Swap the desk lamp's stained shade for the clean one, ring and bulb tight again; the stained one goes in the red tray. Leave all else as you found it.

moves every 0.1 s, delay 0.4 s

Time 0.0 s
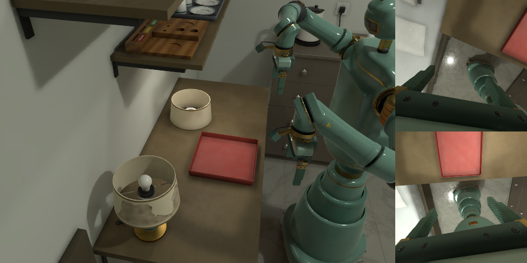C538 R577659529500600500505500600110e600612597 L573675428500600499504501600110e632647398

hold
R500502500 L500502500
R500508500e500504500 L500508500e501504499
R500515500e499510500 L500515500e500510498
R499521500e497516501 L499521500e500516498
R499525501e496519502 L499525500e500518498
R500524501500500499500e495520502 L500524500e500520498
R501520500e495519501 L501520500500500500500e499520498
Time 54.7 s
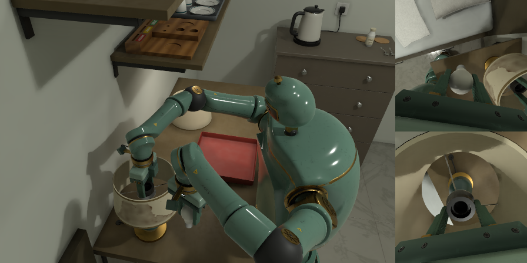C538 R457712441500600500530500595056e497659502 L495690394500600500423500564043e539640337

R500499501e498518498
hold
hold
hold
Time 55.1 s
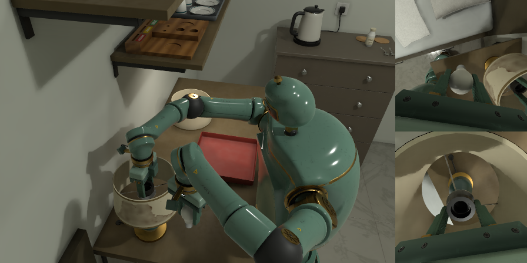C538 R457712441500600500530500595056e495667502 L495690394500600500423500564043e539640337

R502488501
R505474502
R516464505500499501500
R529462507
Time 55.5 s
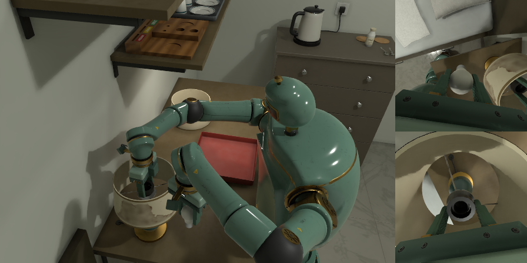C538 R457712441501600500530500595056e495672501 L495690394500600500423500564043e539640337

R539466510500499500500e502484521
R546473512500499499500e502490524
R550484513500498499500e501496523
R552494514e500502520
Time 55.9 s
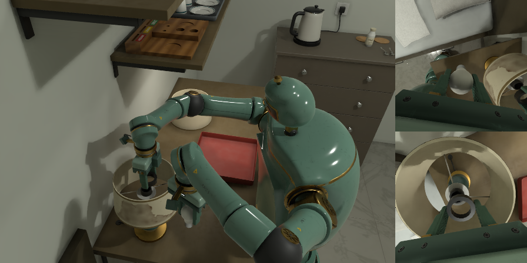C538 R462700443499600500530500595056e495665503 L495690394500600500423500564043e539640338

R550510513501499498500e499509519
R546525512501499498500
R539537510
R531544508500499499500
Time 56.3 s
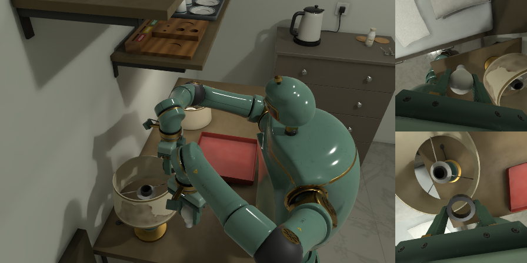C538 R482690448498600499528501596056e496661513 L495690394500600500423500564043e539640337

R525549506e497542506
R521551505e499544505
R516551503
R512552502
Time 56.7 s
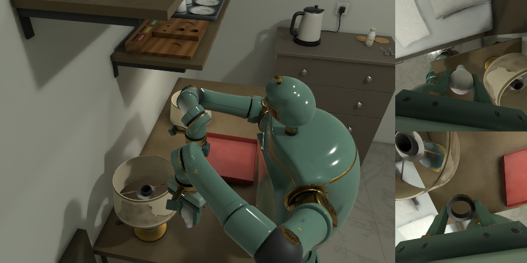C538 R500703453499600500527500596056e495669520 L495690394500600500423500564043e539640337

R510553502499499500500
R508553502
R506553501
R504552501500500500500
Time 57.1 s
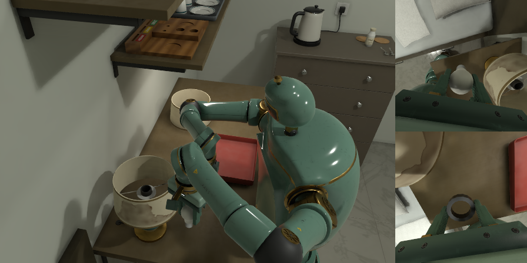C538 R508726454500600501526500597056e495687522 L495690394500600500423500564043e539640337

R502547501e506517504
R501540500e505512503
R501528500e504510502
R501518500e502505501
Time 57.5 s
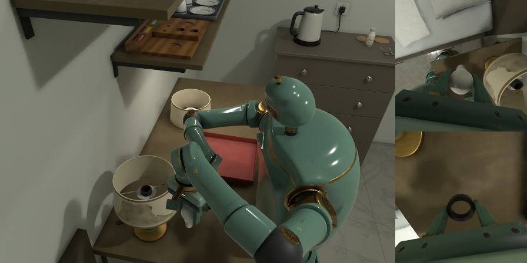C538 R511750455500600500525500597056e498702525 L495690394500600500423500564043e539640337

R500509500e500501500
hold
hold
hold
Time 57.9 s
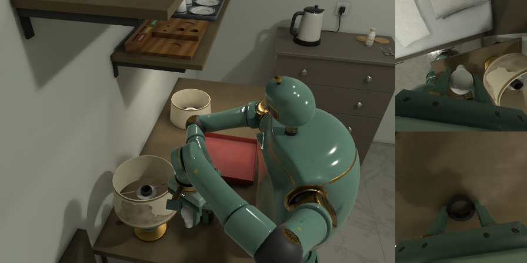C538 R511766455500600500525500597056e500708526 L495690394500600500423500564043e539640337

R501499500500500500514
hold
hold
hold
R500490500500501500500
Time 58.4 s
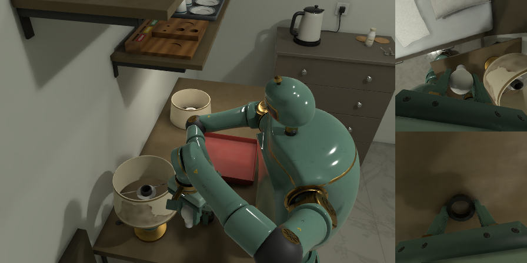C538 R511767455500600500525500597056e500709526 L495690394500600500423500564043e539640337

R500474500500502500500
R499460500500506500500
R498452501500511499500
R496449501500514499469e494476499
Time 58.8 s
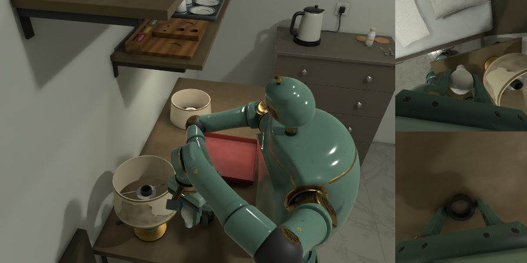C538 R511767455500600500526500597070e500709526 L495690394500600500423500564043e539640337

R494447501501516499500e494475497
R493448500501517499500e495473496
R491449500501519498500e496472496
R489449500501520498500e497471496
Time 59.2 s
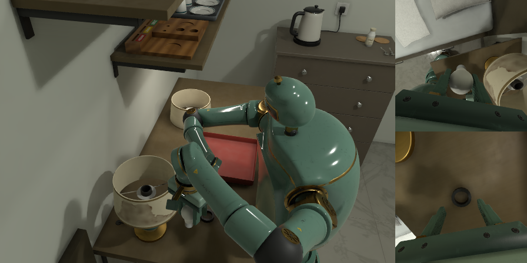C538 R510749455500600499537500593070e497700526 L495690394500600500423500564043e539640337

R487450500501520498500e497471496
R484451499501520498500e499469496
R482451499501521498500e500469495
R481452497502522498500
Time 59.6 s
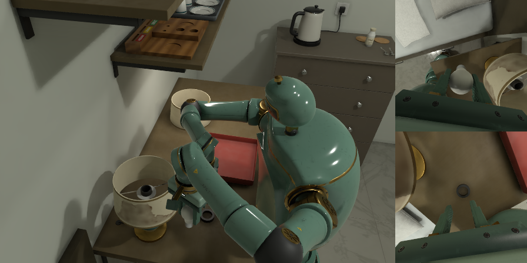C538 R507726455502600500561499580039e495688525 L495690394500600500423500564043e539640337

R478456494502523498500
R474465489502524498500
R472480482502525498500
R473495478502523499500e501488475
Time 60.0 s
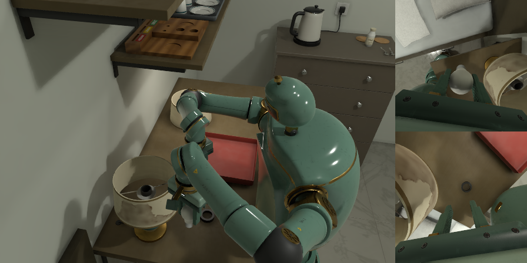C538 R500704455505600500582496557039e495675523 L495690394500600500423500564043e539640337

R477507478502520500500
R485518483501515500500
R495526492
R501529498
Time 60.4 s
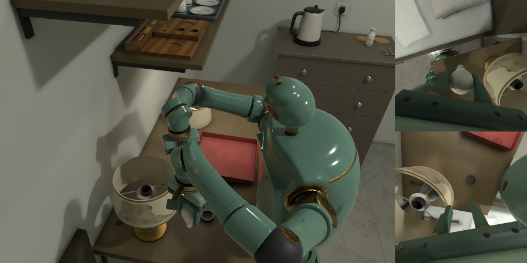C538 R488691449509600500597491523039e496663516 L495690394500600499423500564043e539640338

R503526500
R503518500500500500462
R502508500
R501502501
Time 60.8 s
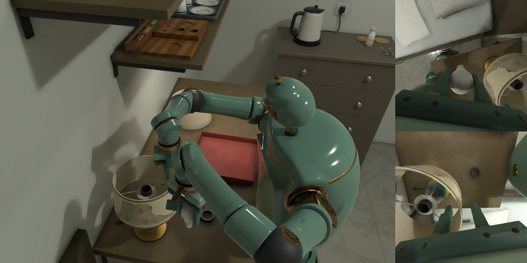C538 R483700443510599501599490506039e495666509 L495690394500600500423500564043e539640337

hold
hold
hold
R501489500
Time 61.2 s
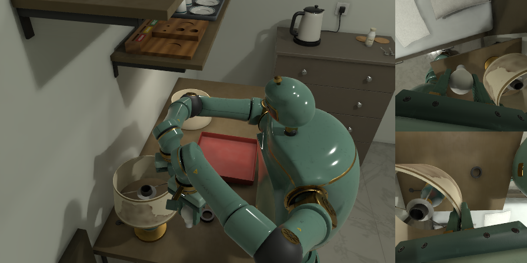C538 R484706443510600500599490506004e494672510 L495690394500600500423500564043e539640337

R502478501500502500500
R507468503500510502500
R512463507500519504500
R516468511500527505500
R519477514500532505500e503490515
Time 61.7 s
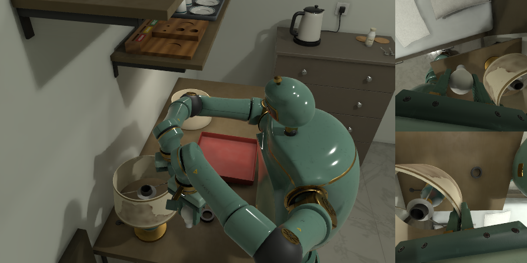C538 R484705443510599500599490507004e494670510 L495690394500600500423500564043e539640337

R520486517500535504500e503493519
R521495520500536503500e503496522
R521505524500536502500e501507523
R519513527500535502500e501512525
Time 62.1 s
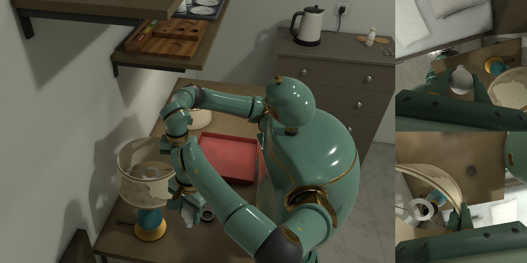C538 R489691446505600498598495479004e496663513 L495690394500600500423500564043e539640337

R516518530500534501500e503514530
R514521533501533500500e505515532
R511522536501533499500e507518534
R508522538501533499500e510519537
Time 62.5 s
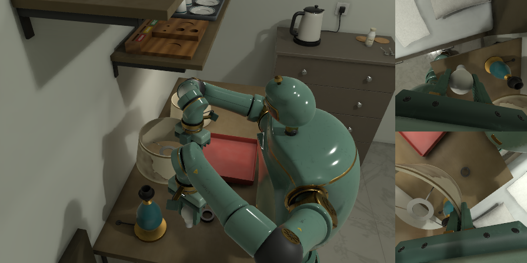C538 R497688454498600497573499431004e496663523 L495690394500600500423500564043e539640337

R504520540501532499500e515514540
R502517542501532499500
R500514543501532499500
R498512544501532500500
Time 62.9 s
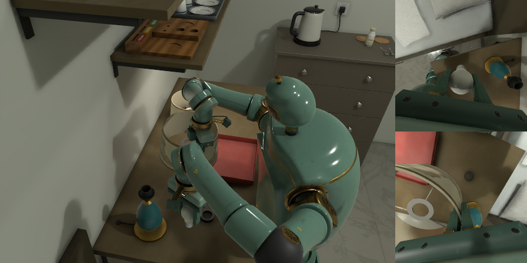C538 R503697469496600498528499404004e499670537 L495690394500600500423500564043e539640337

R498511545501532500500
R498509545500532500500
R499508544500533500500
R501507544501533500500
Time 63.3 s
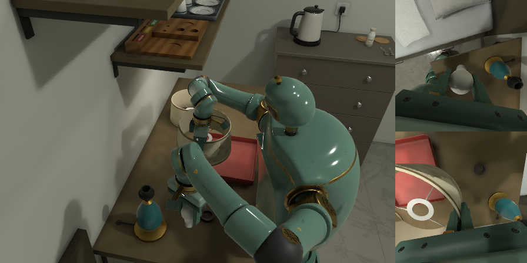C538 R504705487497600499479498402004e507677554 L495690394500600500423500564043e539640337

R502507543501533501500
R504506543500533502500
R506505542499533502500
R508505541499533502500
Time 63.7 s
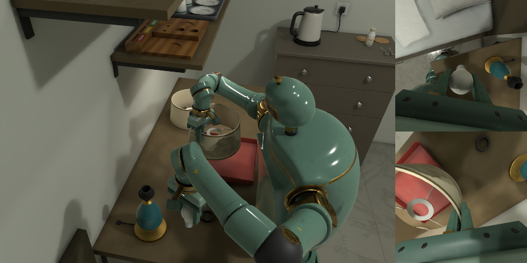C538 R503710506497600499435497424004e522682571 L495690394500600500423500564043e539640337

R509506540499533502500
R510506537499531502500
R509506529499524501500
R507505519499516501500
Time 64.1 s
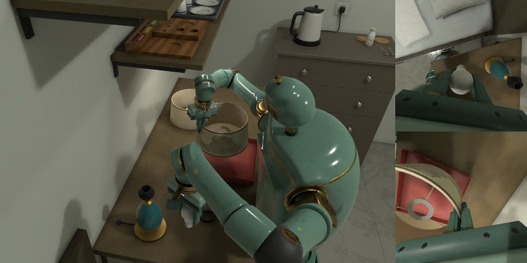C538 R504713525494600500406494466004e542683584 L495690394500600500423500564043e539640337

R504502510500509501500
R502500503
R501500500500500499500
hold
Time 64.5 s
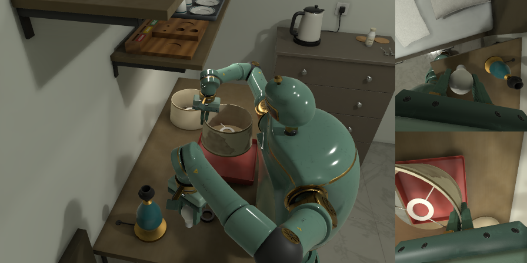C538 R508716541491600501401491512004e564677589 L495690394500600500423500564043e539640337

R500500500
R500507502
R500516503
R500527504
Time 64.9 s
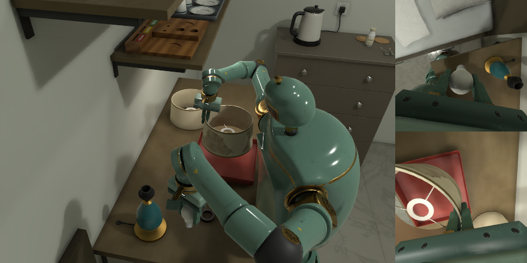C538 R509717544490600502402490520004e568675589 L495690394500600500423500564043e539640337

R499535504
R500538503
R501537502
R501531500
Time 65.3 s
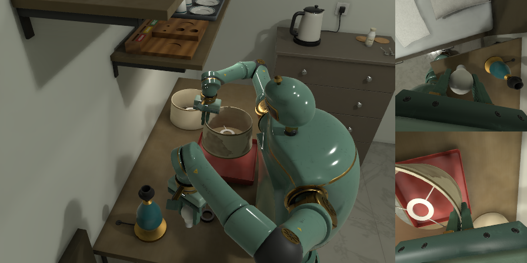C538 R509720544491600502402490520004e569675589 L495690394500600500423500564043e539640337

R501524500
R501517500
R501511500
R501506500
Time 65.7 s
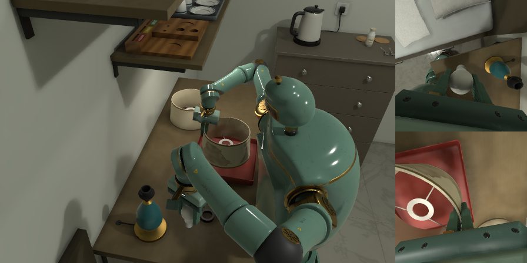C538 R508737546491600502402490520004e570675589 L495690394500600500423500564043e539640337

hold
hold
hold
R501502500500500500534
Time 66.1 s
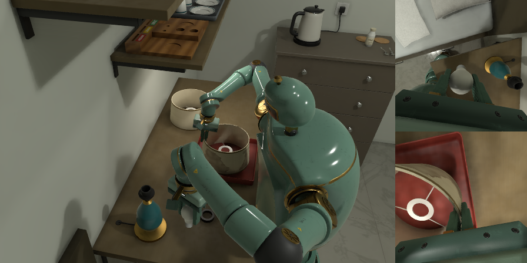C538 R508745546490600502402490519004e568676589 L495690394500600500423500564043e539640337

hold
hold
hold
R501491500
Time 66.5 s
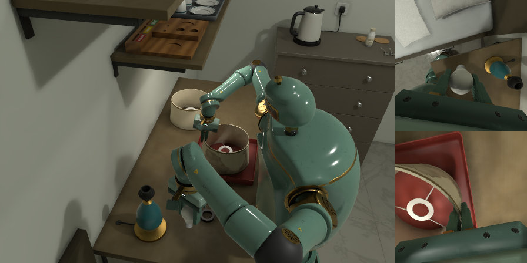C538 R508745546490599502402490519004e568676589 L495690394500600500423500564043e539640337

R502476500
R502469500500499500500
R502472501500498499500
R499477507500493499500
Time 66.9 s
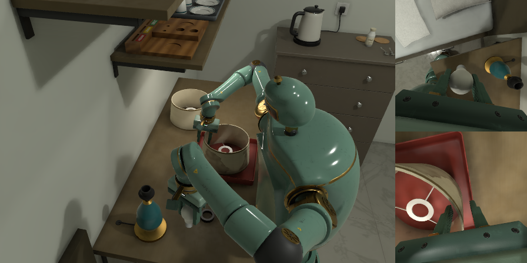C538 R508746546490600502402490519038e568676589 L495690394500600500423500564043e539640337

R494478517500484499500
R490480527500477499500
R487483533500473499500
R485486536500471499500
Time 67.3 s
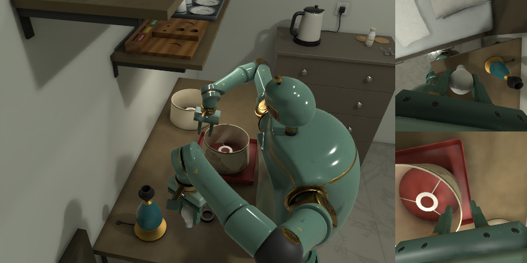C538 R509734546491600502402491517038e571674589 L495690394500600500423500564043e539640337

R483490538500470499500
R482495539500471500500
R481499539500472500500
R480503540500472500500
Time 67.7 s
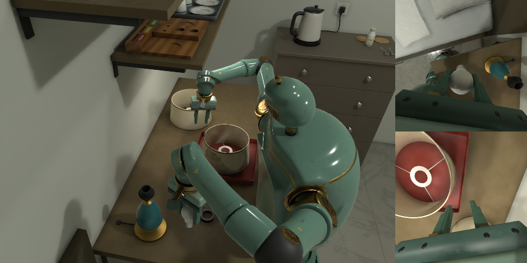C538 R504725559492600498402492481038e574671589 L495690394500600500423500564043e539640337

R479506540500472501500
R479509539500472502500
R480512537500472502500
R482513530501476501500
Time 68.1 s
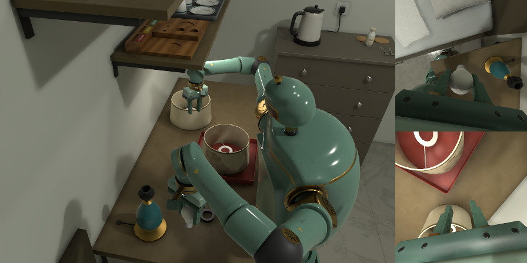C538 R496723576495600494420492441038e571671589 L495690394500600500423500564043e539640337

R486512521501482501500
R492509512501488501500
R497504505
hold
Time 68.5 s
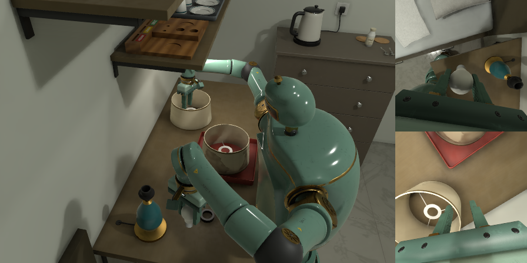C538 R487728593496599491451490413038e562678589 L495690394500600500423500564043e539640337

hold
R500499500500500500500
hold
hold
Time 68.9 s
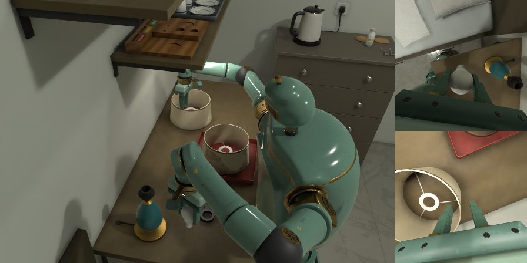C538 R484731597497600491464490407038e556683588 L495690394500600500423500564043e539640337

R500509501
R499520502
R499528501
R500530500
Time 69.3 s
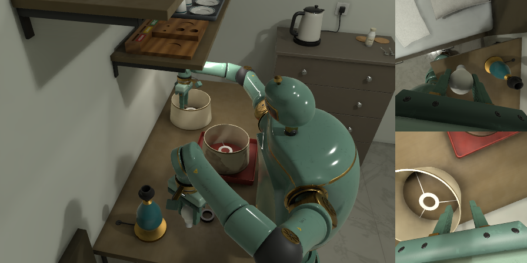C538 R484731597497600491464490407038e556683588 L495690394500600500423500564043e539640337

R501525500
R501518500
R501509500
R500502500
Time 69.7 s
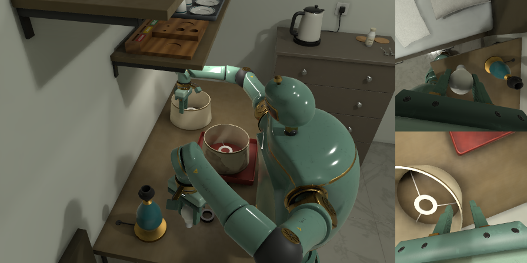C538 R483740598497600491464490407038e556684588 L495690394500600500423500564043e539640337

hold
R500499500500500500462
hold
hold
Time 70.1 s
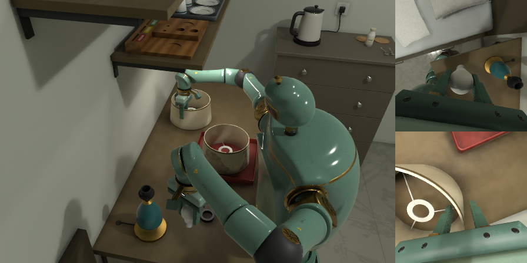C538 R483747598497600491464490407038e556686588 L495690394500600500423500564043e539640337

R501500500
hold
hold
hold
R501491500
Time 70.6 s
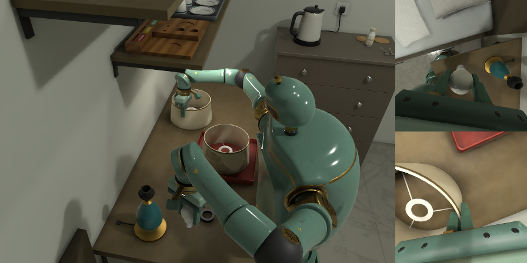C538 R483747598497600491464490407003e555686588 L495690394500600500423500564043e539640337

R501482499500500500500
R501479493501497500500
R501480484502494500500
R501478473503490500500
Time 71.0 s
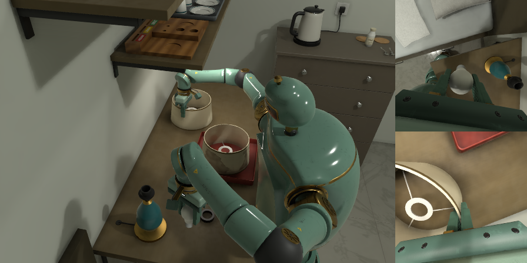C538 R483747598497600491464490407003e556686588 L495690394500600500423500564043e539640337

R501474463503487500500
R502473456504485500500
R503474454504484499500
R503475454503483499500
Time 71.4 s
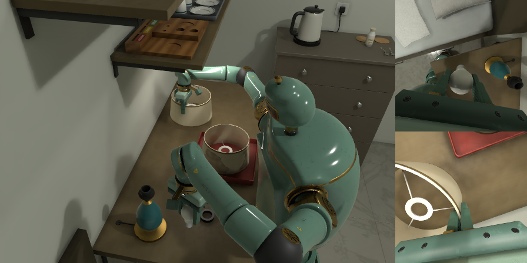C538 R484738593497600493470492405003e557684588 L495690394500600500423500564043e539640337

R503477454503483499500e483505496
R503478453503483499500e478504494
R503479451503483499500
R504482451503483498500e472501491
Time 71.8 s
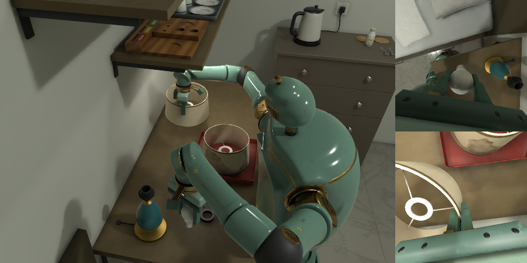C538 R484726574498600499493499400003e556683588 L495690394500600500423500564043e539640338

R505484450504483498500e471494490
R506486450503482499500e470489487
R507489449503482499500e469487485
R508493449502482499500e469486483
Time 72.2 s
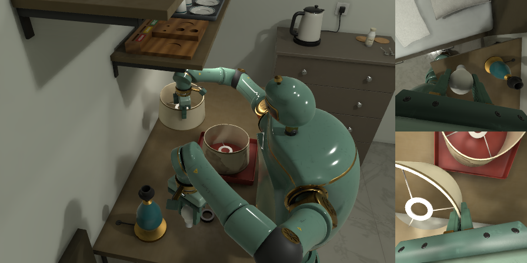C538 R486717553499600504519504402003e548685586 L495690394500600500423500564043e539640338

R510495448502482499500e469485481
R511496448501483500500e469485478
R513497448500484501500e469489475
R514494449499484501500e468494471
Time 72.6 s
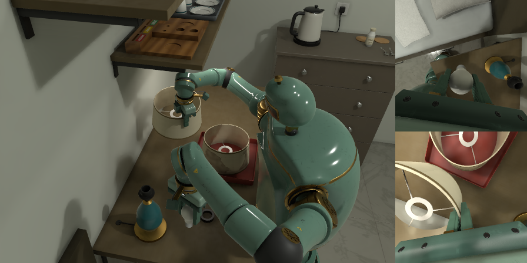C538 R489712531499600509544508411003e534681580 L495690394500600500423500564043e539640337

R515490449498484501500
R515486450498485501500
R515482451497486501500
R514479452496486501500
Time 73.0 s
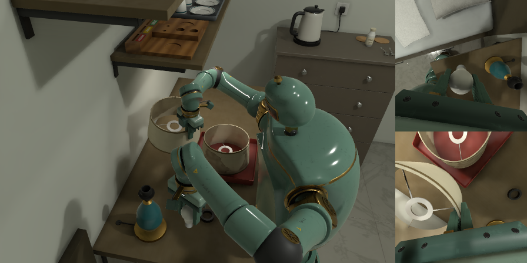C538 R494711509496599511565510425003e521675570 L495690394500600500423500564043e539640337

R512477453496486502500
R508475453496485502500
R504475452497484501500
R496478452498482499500e488486456
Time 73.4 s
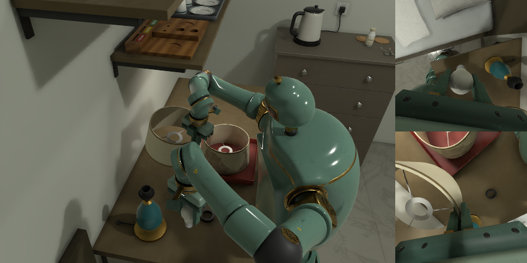C538 R500704487493600506580510441003e507672555 L495690394500600500423500564043e539640338

R488484453499481497500
R479493458499481495500
R473501464500482493500
R471508470500484492500
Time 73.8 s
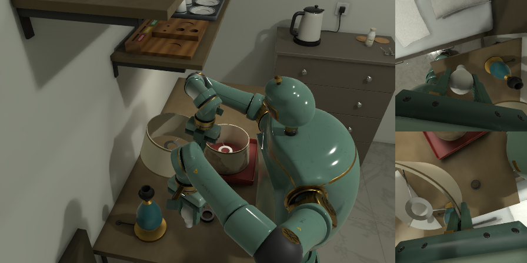C538 R502694467490600500592509461003e500664536 L495690394500600499423500564043e539640338

R471512476500486493500
R476513483500490494500
R484511489499493496500
R492506494
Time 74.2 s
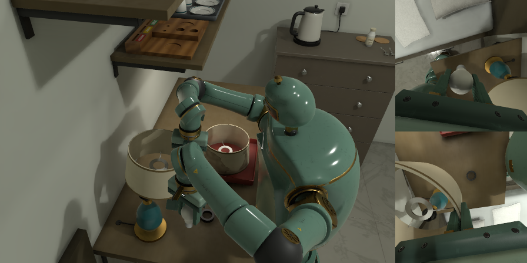C538 R493692449501600500599499489003e497660520 L495690394500600500423500564043e539640337

R497502498500499500500
hold
hold
R501503497
